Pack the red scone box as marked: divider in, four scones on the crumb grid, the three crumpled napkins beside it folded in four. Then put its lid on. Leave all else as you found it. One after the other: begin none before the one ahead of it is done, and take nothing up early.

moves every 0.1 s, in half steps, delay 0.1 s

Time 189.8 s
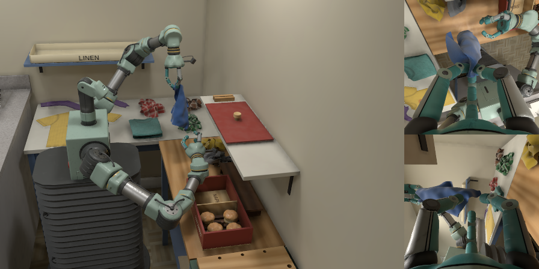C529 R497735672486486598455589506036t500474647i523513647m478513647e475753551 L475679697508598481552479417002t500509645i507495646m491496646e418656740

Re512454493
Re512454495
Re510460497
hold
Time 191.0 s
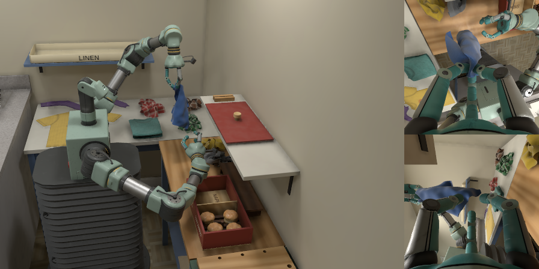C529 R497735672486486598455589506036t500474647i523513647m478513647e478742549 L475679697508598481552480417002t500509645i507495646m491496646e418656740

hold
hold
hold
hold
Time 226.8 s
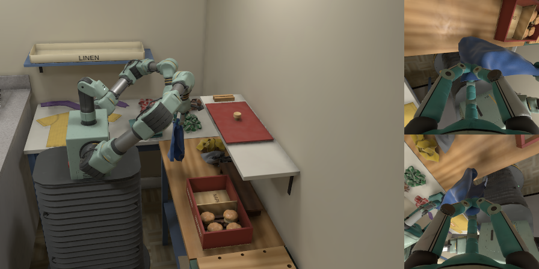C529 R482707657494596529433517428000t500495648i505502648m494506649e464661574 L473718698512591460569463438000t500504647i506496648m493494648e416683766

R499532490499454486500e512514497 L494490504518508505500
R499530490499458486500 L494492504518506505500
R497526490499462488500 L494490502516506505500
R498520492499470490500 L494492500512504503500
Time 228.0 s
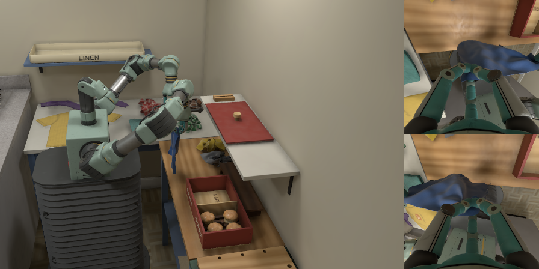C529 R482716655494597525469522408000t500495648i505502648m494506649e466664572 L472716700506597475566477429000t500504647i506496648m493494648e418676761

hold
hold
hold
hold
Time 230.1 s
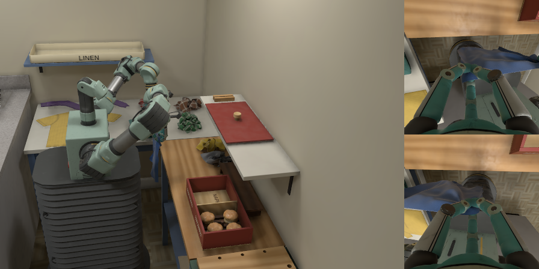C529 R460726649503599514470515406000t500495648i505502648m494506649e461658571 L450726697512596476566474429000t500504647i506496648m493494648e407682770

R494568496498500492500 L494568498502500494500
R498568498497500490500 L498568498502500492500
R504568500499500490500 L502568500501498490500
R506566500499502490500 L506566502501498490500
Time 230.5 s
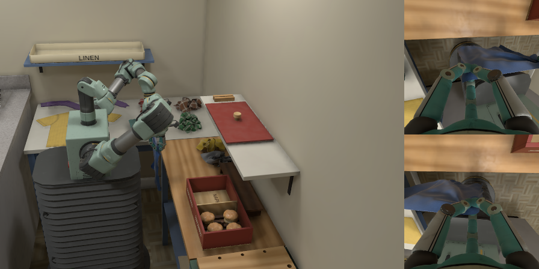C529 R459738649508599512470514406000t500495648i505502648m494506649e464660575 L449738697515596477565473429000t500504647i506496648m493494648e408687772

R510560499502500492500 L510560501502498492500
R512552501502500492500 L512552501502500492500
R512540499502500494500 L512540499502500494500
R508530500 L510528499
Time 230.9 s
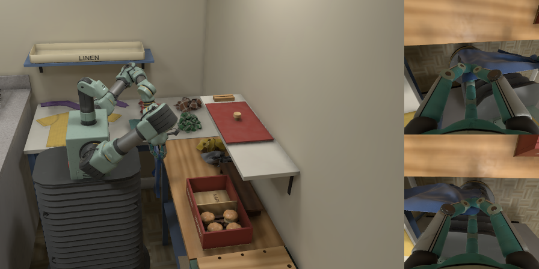C529 R461750649513598512470516406000t500495648i505502648m494506649e468664580 L451751697521595478564470429000t500504647i506496648m493494648e410694774

R504516498500500496500
hold
L498498498
L498498498
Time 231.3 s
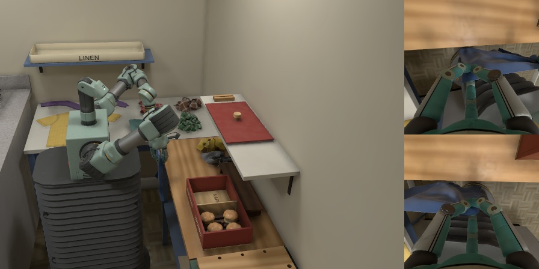C529 R462754649515598512471516406000t500495648i505502648m494506649e469665581 L452753697522595478563469429000t500504647i506496648m493494648e411695774

hold
hold
hold
R504500500 L504500500502498498500
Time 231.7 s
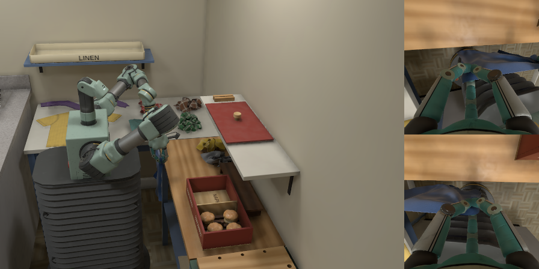C529 R462754649515598512471516406000t500495648i505502648m494507649e469665581 L452754697522595478563469429000t500504647i506496648m493494648e411695774

R512504501502500498500 L512504501502498496500
R522510503502500496500 L522510503502498494500e508502498
R530516504502500494500 L530514504502500494500e510504497
R538518506502500492500 L538516506502500492500
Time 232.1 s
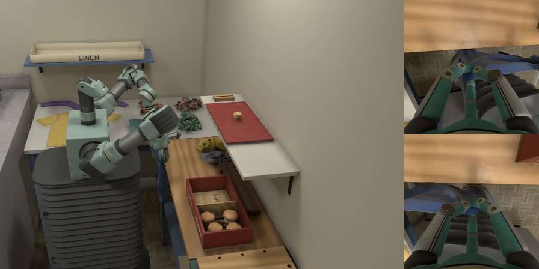C529 R465755650516598513471517406000t500495648i505502648m494507649e470666581 L455755698524595479563468429000t500504647i506496648m493494648e412695774

R543518508502500492500e509510512 L543518508502500492500
R547516509502500492500 L547516509502498492500
R549514509502500492500 L549514509502498492500
R549512509503502490500 L549510509501498490500
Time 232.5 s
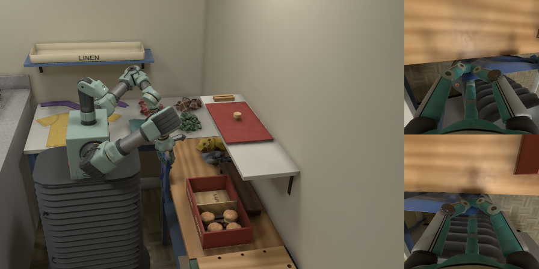C529 R473758652521597513472519406000t500495648i505502648m494507649e471668583 L462758700528594480562466429000t500504647i506496648m493494648e414697773

R551508509503502490500 L551508509501500490500
R551506509504500492500 L551504511504500492500
R551502509502500492500 L551502511504500492500
R551502509502500492500 L551502509
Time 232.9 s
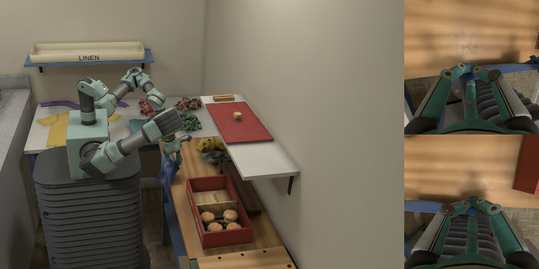C529 R482760654526596514472521406000t500495648i505503648m494507649e473670584 L472760702533593481561464429000t500504647i506496648m493494648e417699773

R551502509502500492500 L551502509502498494500
R551500511502500494500 L551500509502498494500
R551500509502500494500 L551500511502498492500
R551500509502500494500 L551500509502500492500
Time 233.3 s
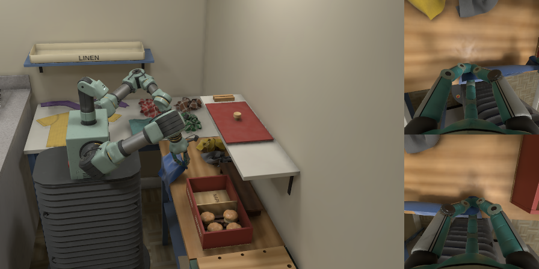C529 R490761655529595515473523406000t500495648i505503648m494507649e474672584 L480761703535592482560463429000t500504647i506496648m493494648e419700772

R551500509502500492500 L551500511502498492500e517502489
R551500509502500492500e507512512 L551498509502498492500
R551498509502502492500e507510512 L551496509
R547496509504500494500e507510510 L547496509502500494500
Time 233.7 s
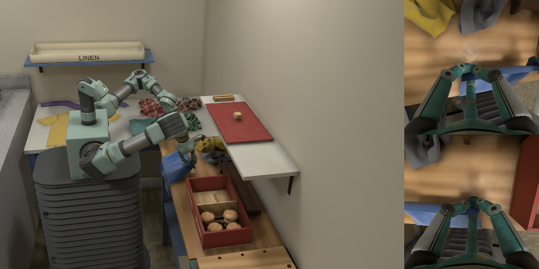C529 R499761657532593515474524407000t500495648i505503648m494507649e475674586 L489761705539590483559461429000t500504647i506496648m493494648e422700770

R541498508e509514510 L541498508502500494500
R532498506502500496500e506512508 L530498506
R522498503 L522498503
R512496501 L512496501
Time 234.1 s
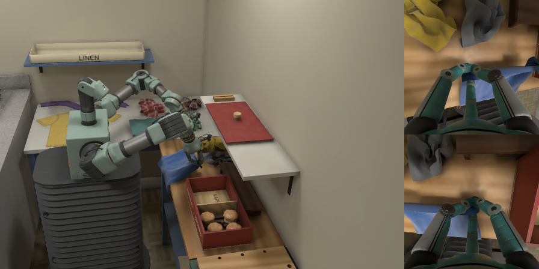C529 R507761659535592516474526407000t500495648i505503648m494507649e476675587 L497761707542589483558459429000t500504647i506496648m493494648e424701768

L504498500500500498500
L500496498
R498498498
hold
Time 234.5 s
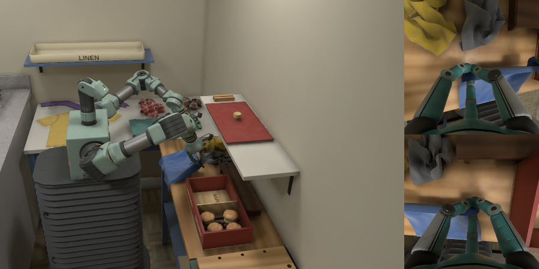C529 R509761659536592516474526407000t500495648i505503648m494507649e476676587 L498761707543589483557459429000t500504647i506496648m493494648e425701768

hold
hold
hold
hold
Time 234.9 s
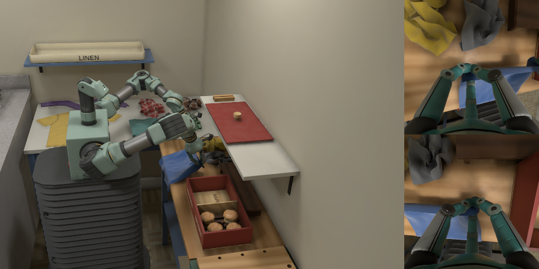C529 R509761659536592516474526407000t500495648i505503648m494507649e476676587 L498761707543589483557459429000t500504647i506496648m493494648e425701768

hold
hold
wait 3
R504498500502500498500 L504498500
R508498502502500496500 L510498501502500498500
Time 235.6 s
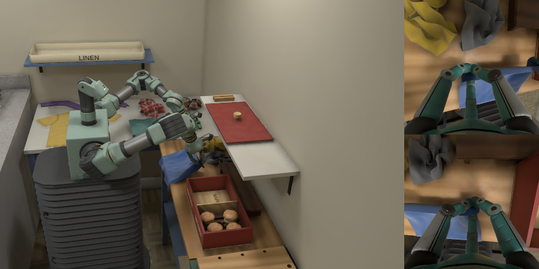C529 R509761660536592516474526407000t500495648i505503648m494507649e476676587 L498761707543589483557459429000t500504647i506496648m493494648e425701768

R516498503502500494500 L518498503502498496500
R522498503502500494500 L524498505502498494500
R528498504502500494500 L530498504502498492500
R530498504502500492500 L532496506502500492500
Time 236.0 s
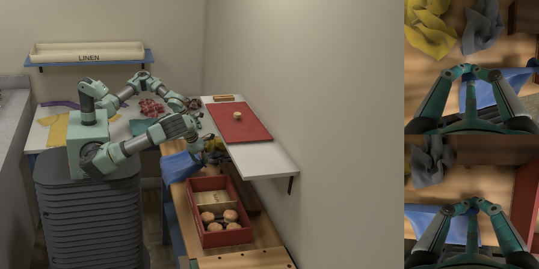C529 R513761660539590517475528407000t500495648i505503648m494507649e477677588 L503761708546588484557458429000t500504647i506496648m493494648e426702767

R530498506502500492500 L532496504502500492500
R526498505502500492500 L528496504502500492500
R520498503502500494500 L522498503
R514496501 L516498503502498494500
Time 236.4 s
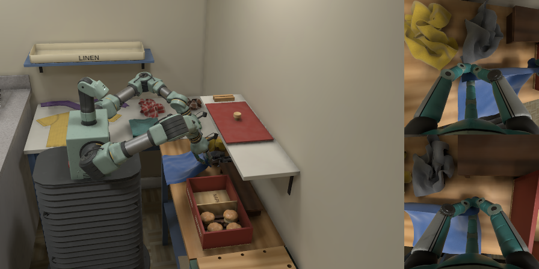C529 R518761662542589518476530407000t500495648i505503648m493507649e478678589 L508761709549586485555456429000t500504647i506496648m493494648e428702766

L510496501
hold
R498498500 L500496498500500500500
hold
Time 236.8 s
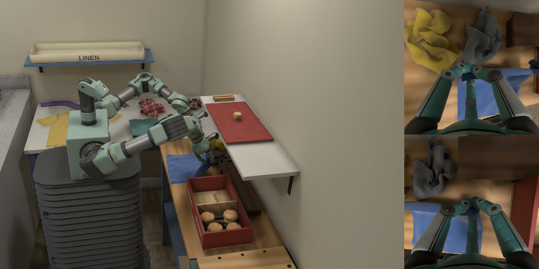C529 R519761662543588518477530408000t500495648i505503648m493507649e478678589 L510761710551585486555455429000t500504647i506496648m493494648e428703766

hold
hold
R492496496 L492496496
R486494495 L484494495
R475492491 L474492493
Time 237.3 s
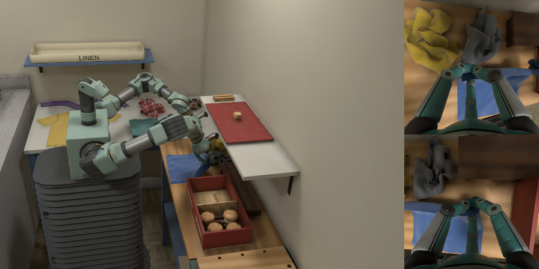C529 R519761662543588518477530408000t500495648i505503648m494507649e478678589 L509761710550585485555455429000t500504647i506496648m493494648e428703766

R465490490500500502500 L467490492500500502500
R459490488 L459490490
R453492489500500504500 L455492489498500504500
R453494489 L453494489498500504500
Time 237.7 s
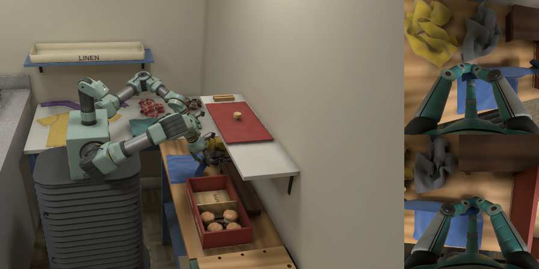C529 R513760661543589518477530408000t500495648i505503648m494507649e477676588 L504760709550586485555456429000t500504647i506496648m493494648e426702767

R451496489498500504500 L453494489498502504500
R451498489 L453496489498502504500
R451498489498500504500 L451500491
R451502489 L451504491496502502500
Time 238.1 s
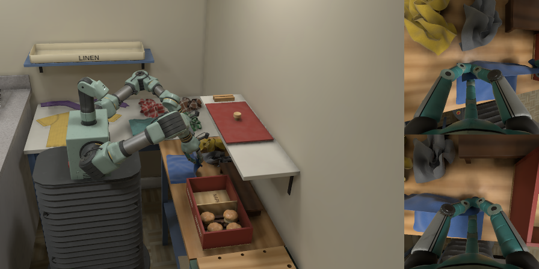C529 R504760659541590517476529407000t500495648i505503648m494507649e475673587 L495760707548586484556456429000t500504647i506496648m493494648e422702770

R451506491500500504500 L451508491494502502500
R451510491500500504500e496494506 L453510491e479508513
R453512491e498496508 L456512493494500502500e479506511
R453514491498500504500 L456514493494502502500
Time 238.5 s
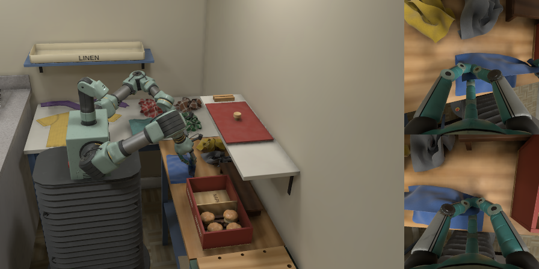C529 R497761658539590517475529407000t500495648i505503648m494507649e474672586 L488761706547586481556455430000t500504647i506496648m493494648e419703772

R455516491 L456516493494502504500
R456520493498500504500 L457520492496502504500
R459524492500500504500 L459524492496502504500
R459528492500500504500 L461526492496502502500
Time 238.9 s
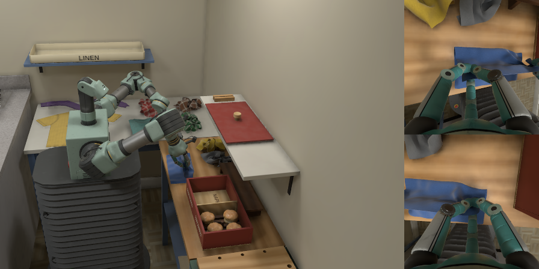C529 R488765657537591517475527407000t500495648i505503648m494507649e475672589 L480765705545587478556454431000t500504647i506496648m493494648e414705775

R463530492500500504500 L463530492496502502500
R466532494498500504500 L468532494496500502500
R470534494498500504500 L470534494496500504500
R472534494498500504500 L474532495
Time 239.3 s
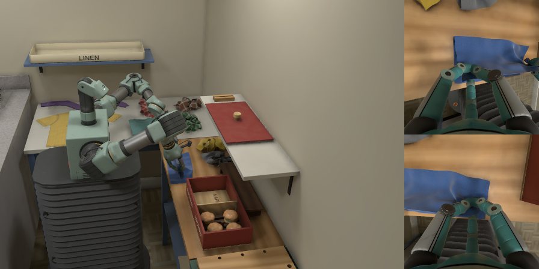C529 R482771656535592516474526407000t500495648i505503648m494507649e476675591 L474771704543587475556453432000t500504647i506496648m493494648e412709777

R478532493 L478530495
R484524495500500502500 L484524495500502502500
R488518497 L488516497
L494508496
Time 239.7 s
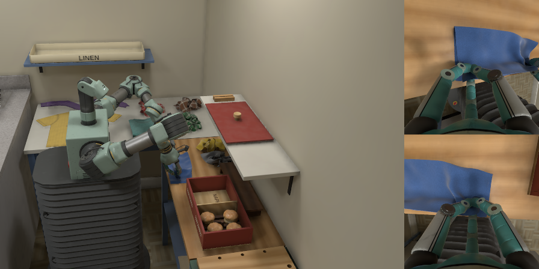C529 R479776655534593516474525407000t500495648i505503648m494507649e478678593 L471776704542587475557453432000t500504647i506496648m493494648e411712778

R496504498
hold
hold
hold
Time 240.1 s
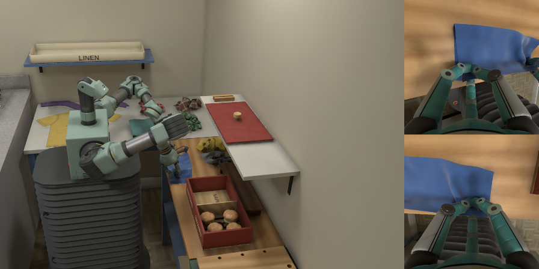C529 R479777655533593516474525407000t500495648i505503648m494507649e479679593 L471777703541587474556453432000t500504647i506496648m493494648e411713778

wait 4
Rt500520486i475486479m527482477 Lt500481487i476514480m525517480
Rt500502494i493496491m509492489 Lt500499495i493504491m507507491
Rt500478500i515509498m486505497 Lt500520500i514492498m486494498
Rt500477500i523514500m478510498 Lt500524500i521487499m479490499
Rt500478500i526517501m476512499 Lt500523500i524485501m477488500
Rt500487499i515510501m485508500 Lt500515500i514491501m486492501
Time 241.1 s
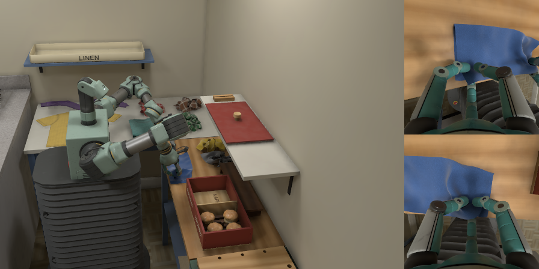C529 R479777655533593516474525407021t500479647i515508645m485509646e479679593 L471777703541587474556453432020t500519647i515492645m484491646e411713778

Rt500494500i505504500m495503500 Lt500507500m495497500
Li500500501
Ri499499500
hold
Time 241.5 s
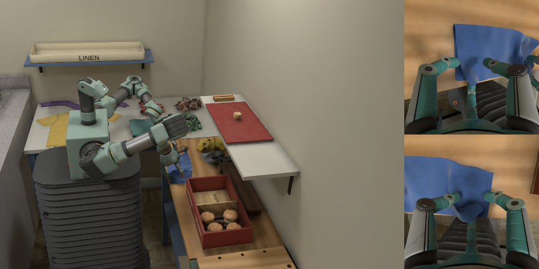C529 R479777655533593516474525407051t500466647i529517646m471517646e479679593 L471777703541587474556453432051t500533647i529483646m471483646e411713778

hold
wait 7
R496494496 L496494498
R492490492500500502500 L490490499500500502500
R485484489 L482482499
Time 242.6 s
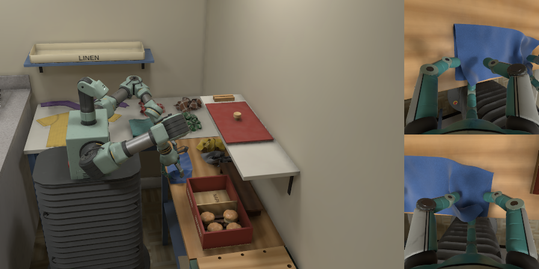C529 R479776655533593516474525407050t500466647i529517646m471517646e479679593 L470776703541587474556453432050t500533647i528484647m471483646e411713778

R479478485500500504500 L474476501502500504500
R479468483498500506500e485474481 L474466503502500506500
R485458483498500508500 L478456509502500508500
R493450482498500508500 L487450513505500510500
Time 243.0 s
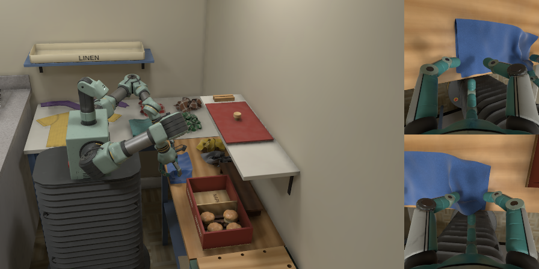C529 R476772653530594515473524407050t500466647i529517646m471517646e476675590 L466771704539589475558456431050t500533647i528484647m471483646e408710779

R501448484499498510500 L491446517505500512500e490460497
R505448482499498510500 L497446518505500512500
R507448484499500510500 L501446518505500512500
R509448483498500508500 L503448520505500510500
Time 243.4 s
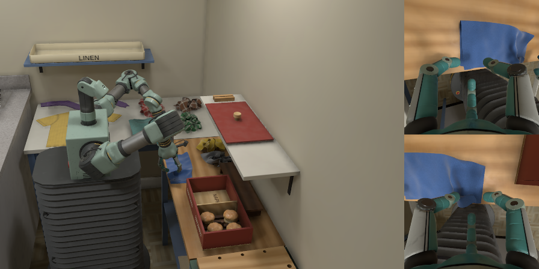C529 R476763650525596515472522406050t500466647i529517646m471517646e473671582 L465763708533592477561461430050t500533647i528484647m471483646e406703778

R511448485496500508500 L507448520505502510500
R513450485 L511450519505502510500
R513454487498500506500 L515456517504500508500
R511462487498500506500 L513464515502500506500
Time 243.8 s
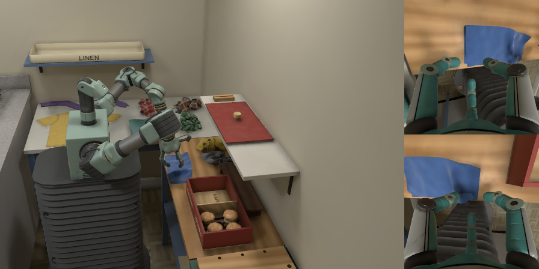C529 R478755648521597513471519406050t500466647i529517646m471517646e470668576 L467755712527594480562467429050t500533647i528484647m471483646e406698777

R509472489 L511472511502500504500
R506480494 L506480508
hold
hold
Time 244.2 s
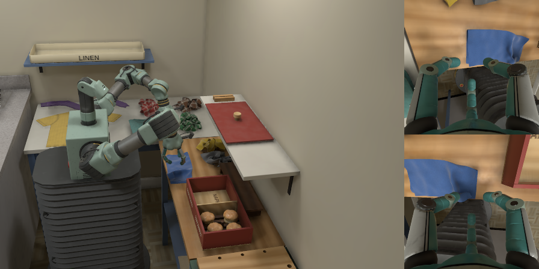C529 R480751647519597513471518406050t500466647i529517646m471517646e469667574 L469751714525595480563468429050t500533647i528484647m471483646e406697777

hold
R502502502
R509508510500500498500
R515516517498500496500
R521522525498500494500
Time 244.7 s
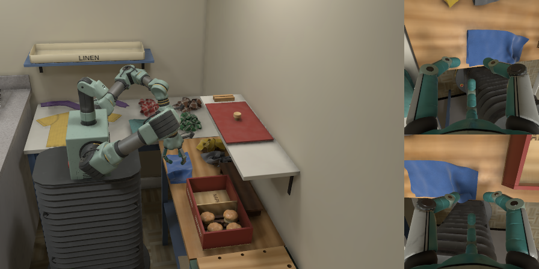C529 R481752648519597513471518406050t500466647i529517646m471517646e469667575 L469751714526595480563468429050t500533647i528484647m471483646e406697777

R526530529498500492500
R528536530497502490500
R528542530497502488500e515516557
R526544527497502488500e513516557
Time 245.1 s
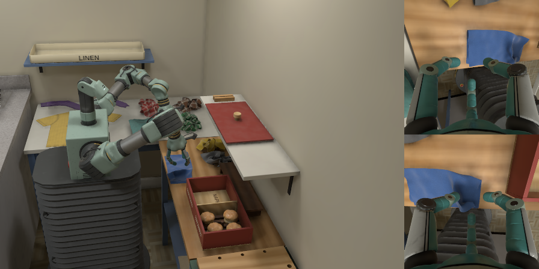C529 R485757653523597510471517406050t500466647i529517646m471517646e472669582 L469751714526595480563468429050t500533647i528484647m471483646e406697777

R523548523497500488500
R517552519497500488500
R513556513497500488500
R508558508497502490500
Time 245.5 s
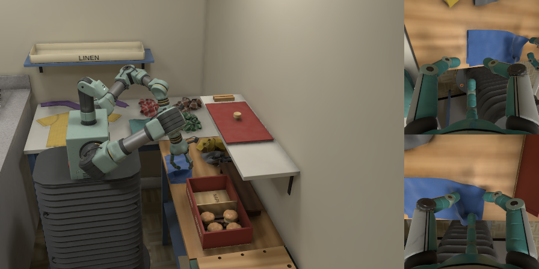C529 R490766657530595508472517405050t500466647i529517646m471517646e474672592 L469751714526595480563468429050t500533647i528484647m471483646e406697777

R506554502
R504548498
R502536496
R500526496
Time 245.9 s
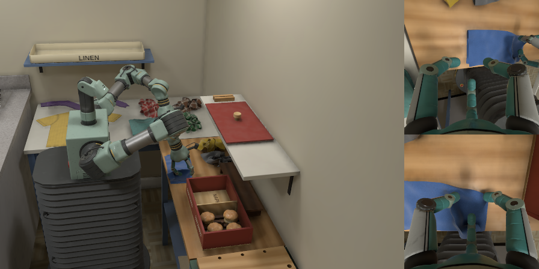C529 R491776658533594507472517406050t500466647i529517646m471517646e477678597 L469751714526595480563468429050t500533647i528484647m471483646e406697777

R500514496
R504506496
R506500496
R510498495
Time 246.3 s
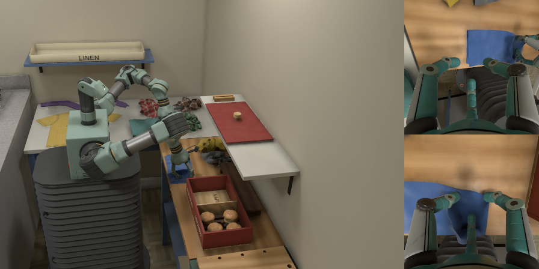C529 R492779658533594507472517406050t500466647i529517646m471517646e479680598 L469751714526595480563468429050t500533647i528484647m471483646e406697777

R512496495
R514496495
R514496495
R512498495
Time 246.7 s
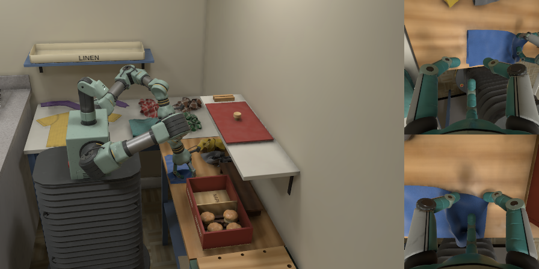C529 R494779657533594507472517406050t500466647i529517646m471517646e479681597 L469751714526595480563468429050t500533647i528484647m471483646e406697777

R510498495
R506498496
hold
hold
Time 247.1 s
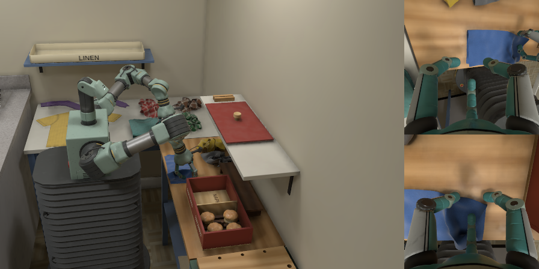C529 R496779657533594507472517406050t500466647i529517646m471517646e479681596 L469751714526595480563468429050t500533647i528484647m471483646e406697777

hold
R496500500
R496504500
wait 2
R500498498
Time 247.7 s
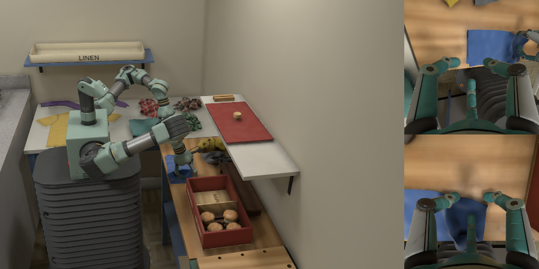C529 R496779657533594507472517405050t500466647i529517646m472517646e479682597 L469751714526595480563468429050t500533647i528484647m471483646e406697777

R502498498
R506498498m500500501
R510498495
R512498495
